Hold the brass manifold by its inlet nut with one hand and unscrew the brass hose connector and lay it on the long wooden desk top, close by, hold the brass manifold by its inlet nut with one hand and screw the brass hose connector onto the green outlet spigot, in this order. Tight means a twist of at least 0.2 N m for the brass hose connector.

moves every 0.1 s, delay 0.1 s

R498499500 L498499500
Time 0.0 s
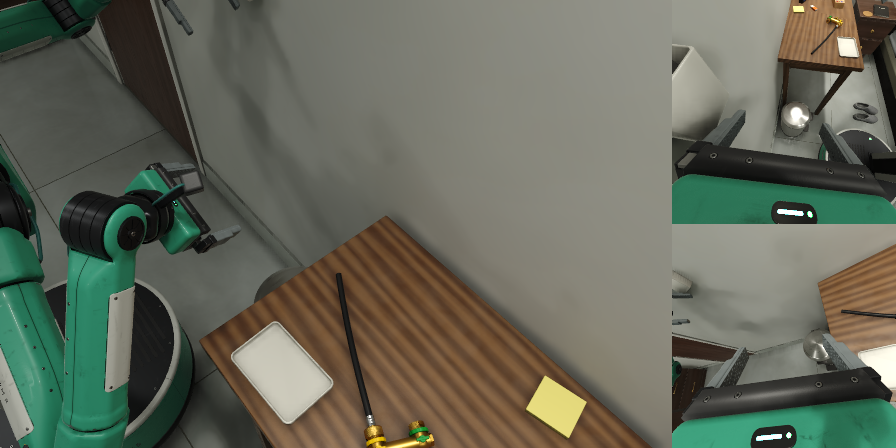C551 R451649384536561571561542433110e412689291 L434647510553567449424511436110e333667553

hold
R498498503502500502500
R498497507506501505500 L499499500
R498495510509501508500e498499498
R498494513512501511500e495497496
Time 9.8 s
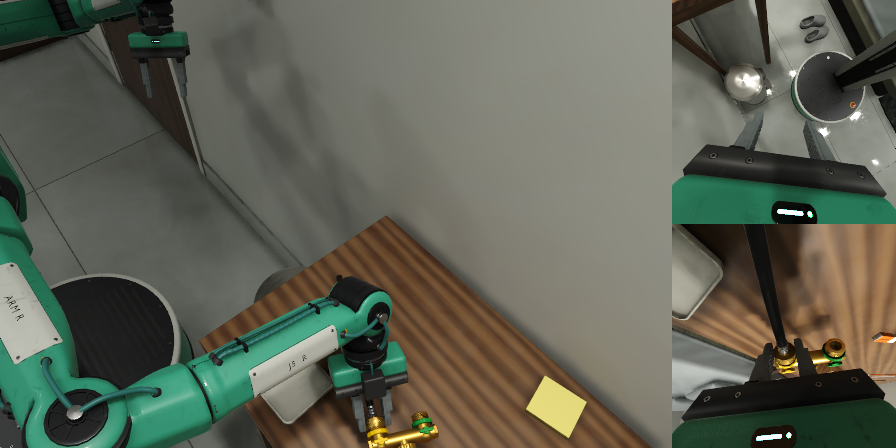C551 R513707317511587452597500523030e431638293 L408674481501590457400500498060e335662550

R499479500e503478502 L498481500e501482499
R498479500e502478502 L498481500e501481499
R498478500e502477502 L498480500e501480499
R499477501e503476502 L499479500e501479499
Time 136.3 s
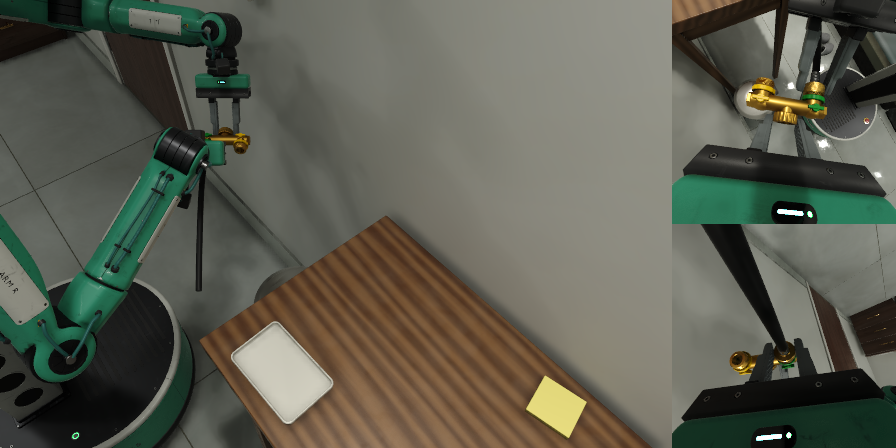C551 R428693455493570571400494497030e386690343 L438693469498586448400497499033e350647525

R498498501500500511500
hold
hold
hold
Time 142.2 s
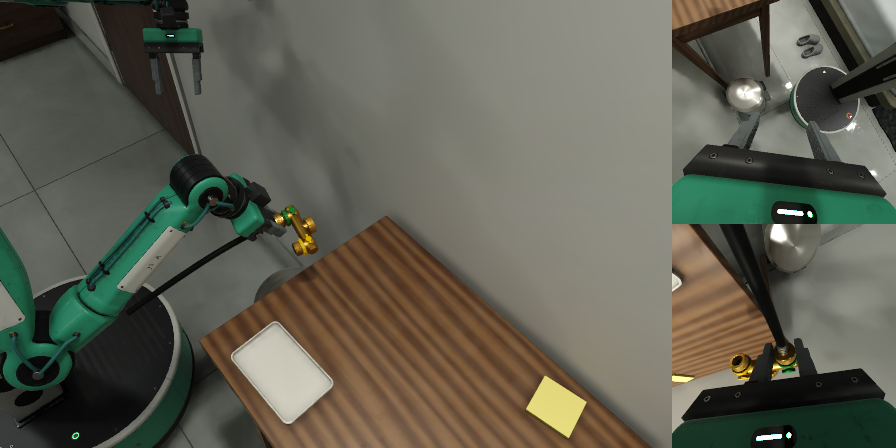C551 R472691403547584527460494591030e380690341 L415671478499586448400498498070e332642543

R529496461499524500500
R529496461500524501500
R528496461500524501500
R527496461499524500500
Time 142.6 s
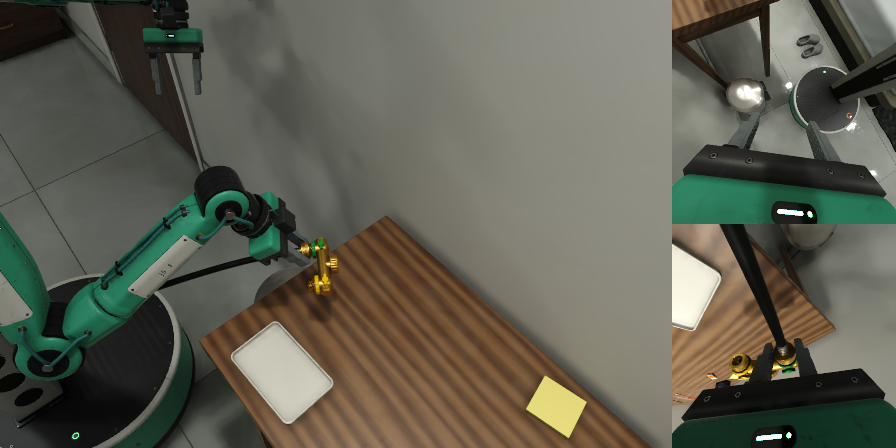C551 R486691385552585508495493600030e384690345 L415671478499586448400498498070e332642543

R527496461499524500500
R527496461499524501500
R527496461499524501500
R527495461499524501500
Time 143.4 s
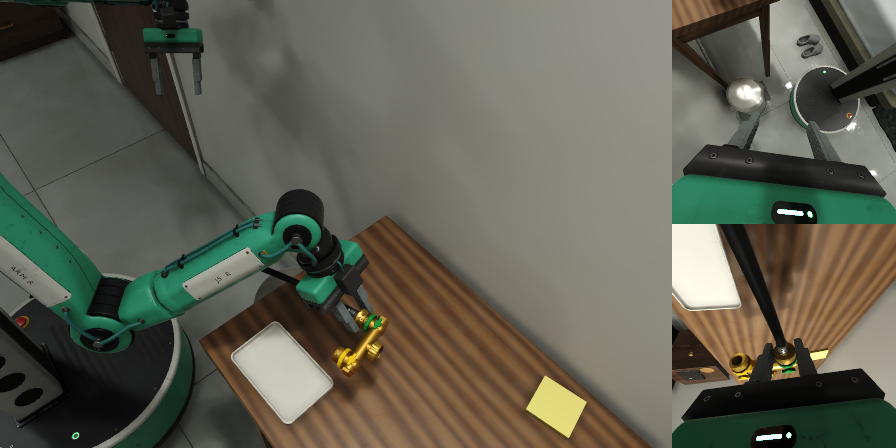C551 R510689351541587471564496577030e405686354 L415671478499586448400498498070e332642543

R524495463499524501500
R525495463499523501500e537479501
R525495463499524501500e539475499
R523501465499523501500
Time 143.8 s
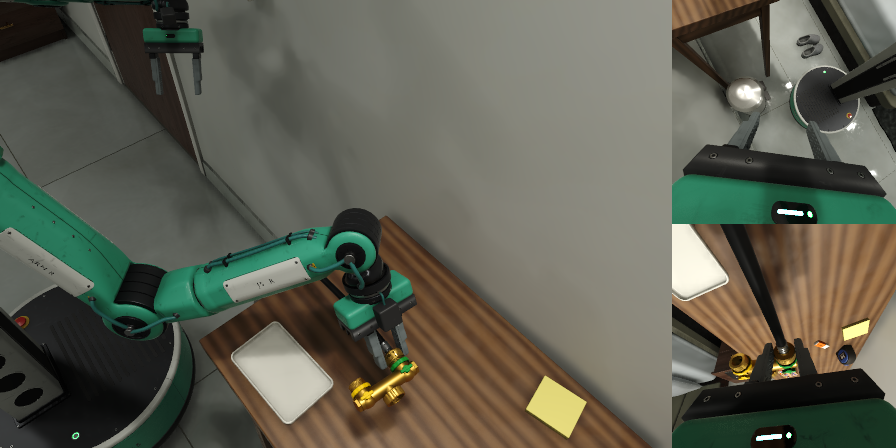C551 R520689336528587460585497553030e420679356 L415671478499586448400498498070e332642543

R522512468499521501500
R515527477499515501500
R506541489499507500500
R501545498
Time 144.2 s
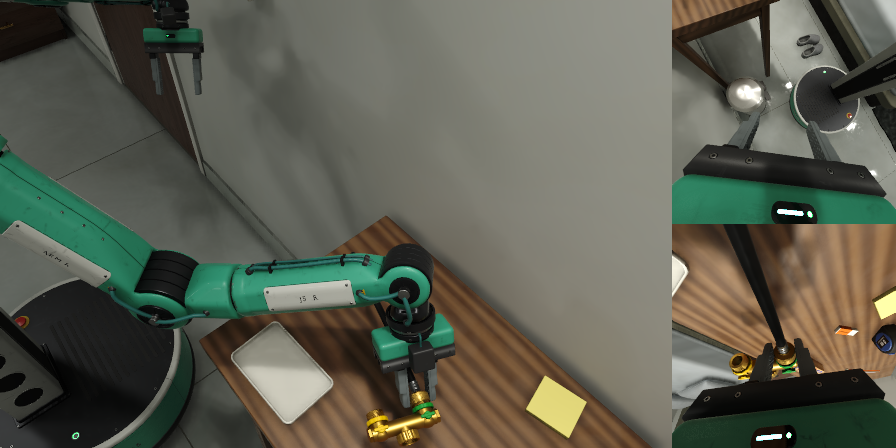C551 R530698321512587453597499524030e433669356 L415671478499586448400498498070e332642543

R498541502
R498531502
R499522502
R499512501
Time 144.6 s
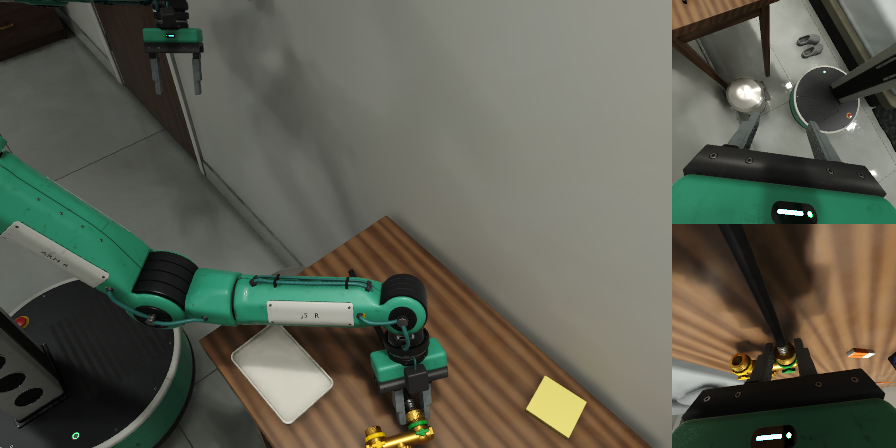C551 R530714321512587452597499523030e431671357 L415671478499586448400498498070e331642543

R498504501
hold
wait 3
R499497500499500500500
R499496500 L499500500
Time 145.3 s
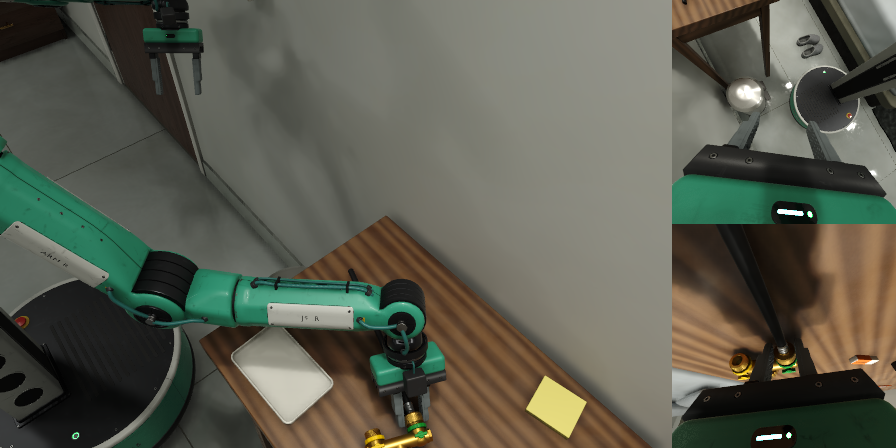C551 R530718321512587452597499524030e430671357 L415671478499586448400498498070e332642543

hold
hold
R499497500 L498499500
hold
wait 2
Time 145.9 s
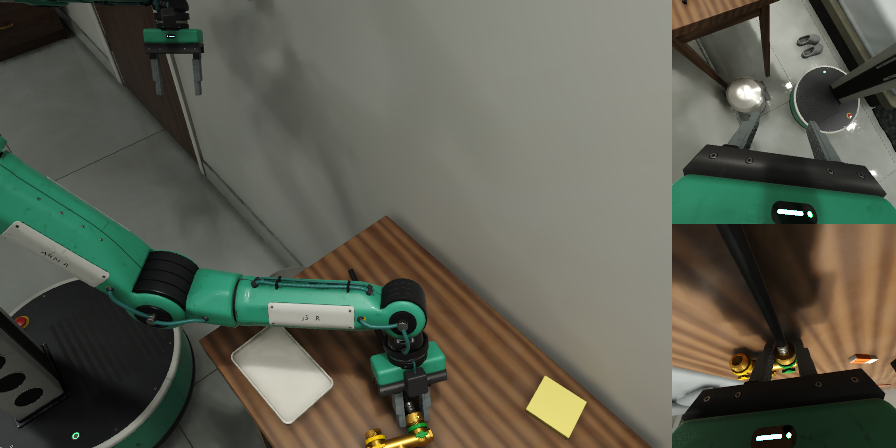C551 R530718321512587452597499524030e431671357 L415672478499586448400498498070e332642543

R498499501
R498501501
R498502500
R499502500
R499502500
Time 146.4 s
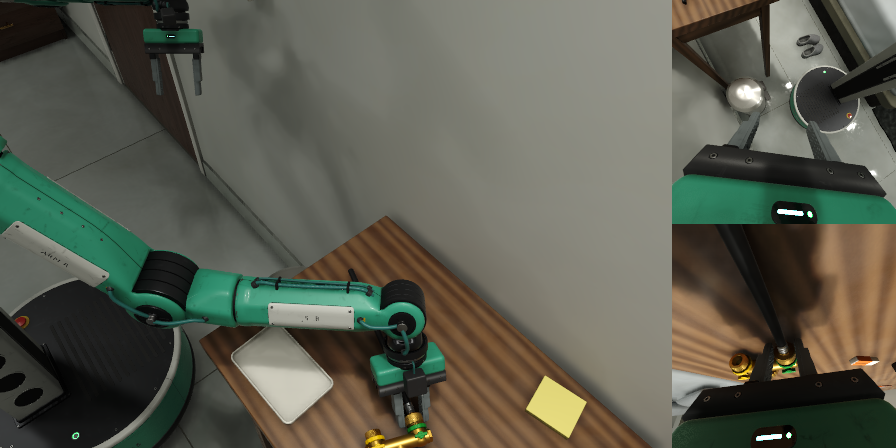C551 R530719321512587452597499524030e431671357 L415672478499586448400498498070e332642543

R499504500
R499498500500500500500
hold
hold
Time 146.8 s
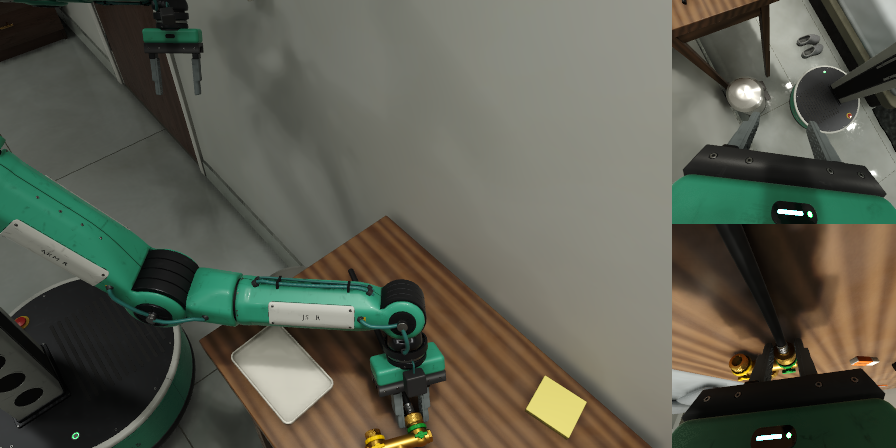C551 R530719321512586451597500523030e431671357 L415672478499586448400498498070e332642543

hold
hold
hold
R498498500500500500520
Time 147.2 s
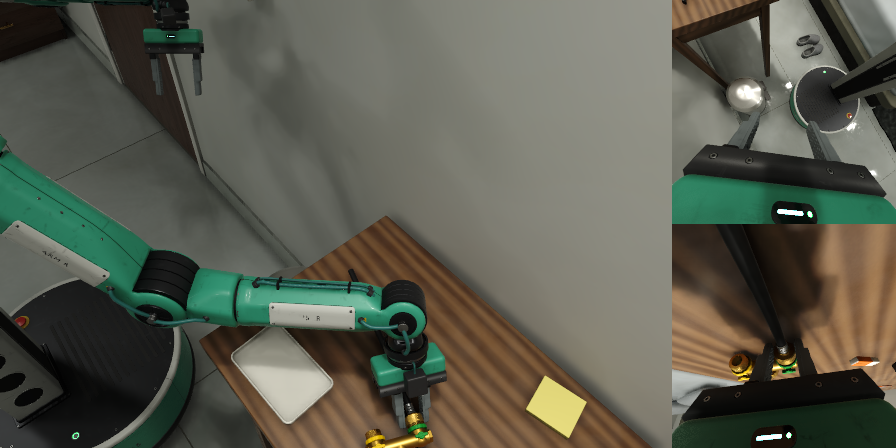C551 R530719321512587451597500524030e431671357 L415672478499586448400498498070e332642543

hold
hold
hold
R499495502500500500508
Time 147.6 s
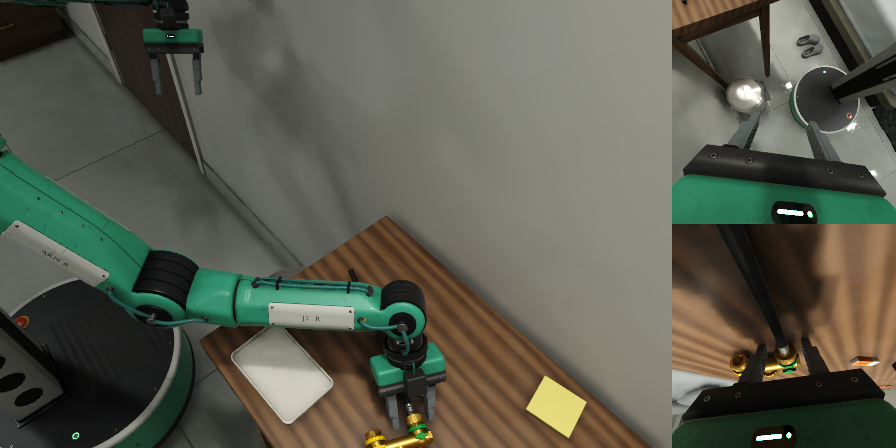C551 R530719321512587452597500524050e431671357 L415672478499586448400498498070e332642543

R498488506
R495480510500500500508
R491473512
R487468512
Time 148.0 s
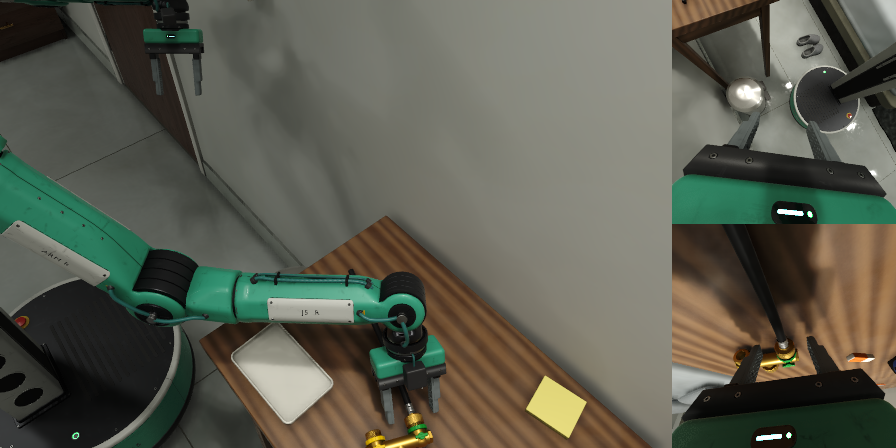C551 R530716323512587452597500524066e430672358 L415672478499586448400498498070e332642543

R483467509
R484471506
R487478504
R491486503
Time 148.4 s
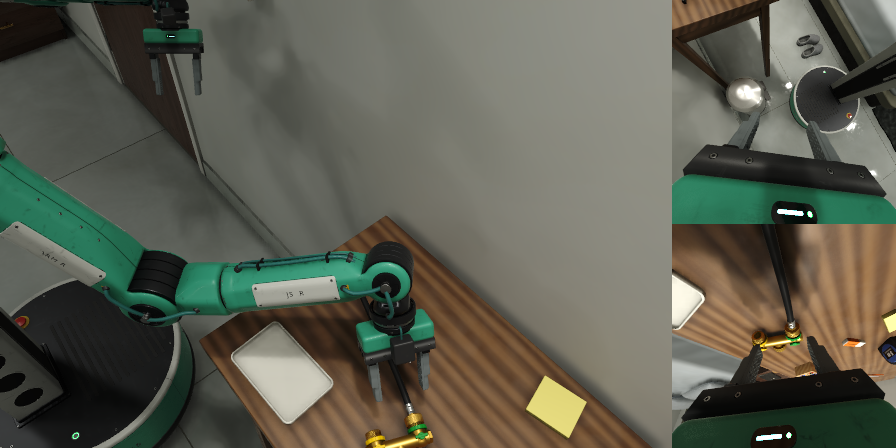C551 R524702328512587452597499524066e426675360 L415672478499586448400498498070e332642543

hold
hold
hold
hold
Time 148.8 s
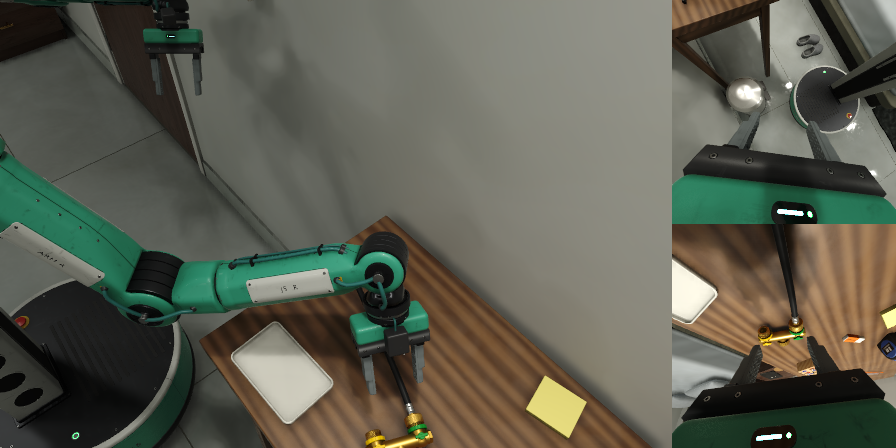C551 R522699329512587452597500524066e426676360 L415672478499586448400498498070e332642543

hold
hold
hold
hold
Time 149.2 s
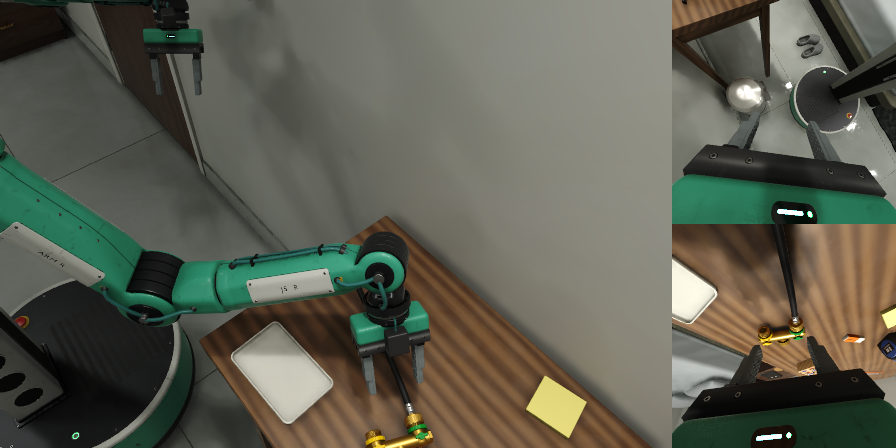C551 R522699329512587452597500524066e426676360 L415672478499586448400498498070e332642543

hold
hold
hold
hold
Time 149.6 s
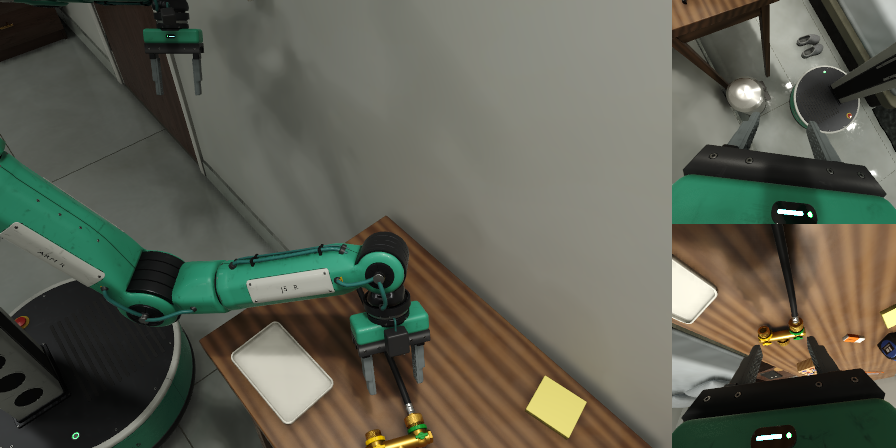C551 R522699329512587452597500524066e426676360 L415672478499586448400498498070e332642543

done
